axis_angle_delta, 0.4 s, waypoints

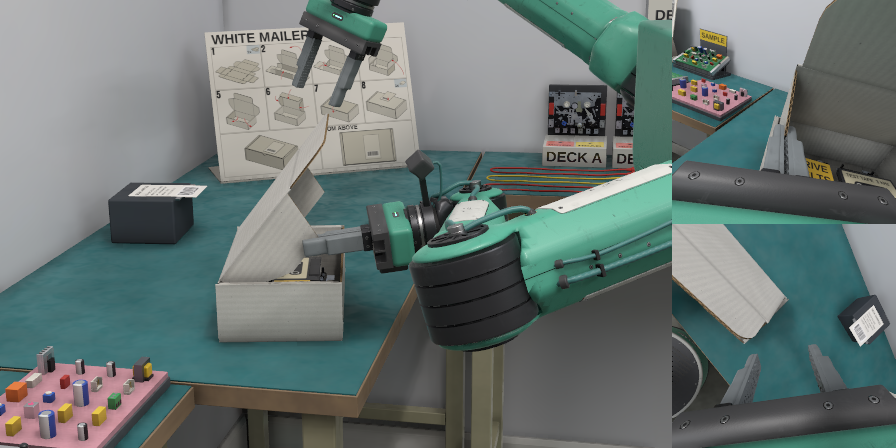R 583 -213 274, 39 -2 -92, 77 -54 34, 57. L 590 48 121, 99 4 -12, 4 -100 5, 2. Base. Camera 549 1372 524, 1 -96 -27, -100 0 -2

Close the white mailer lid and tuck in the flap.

right position: 2.1 6.7 0.5; rotation: -0.26 0.39 0.88 32.9; gripper: 7.0
left position: 0.0 0.0 -0.1; rotation: -0.35 0.92 -0.15 0.4; gripper: 0.0
base: 0.0 0.0 0.0
